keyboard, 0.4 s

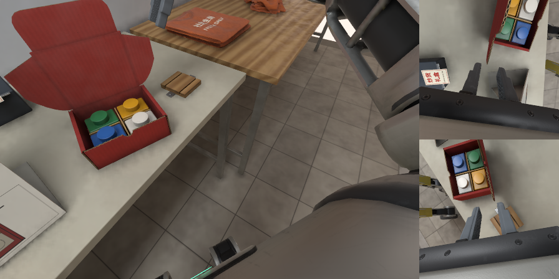R -117 163 473, -41 86 -28, -56 0 83, 30. L -377 140 304, 15 98 9, 57 0 -82, 30. Base. Head -26 52. Camera 385, 0 79 62, 100 0 0

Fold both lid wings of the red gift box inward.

R> f7 L> f8
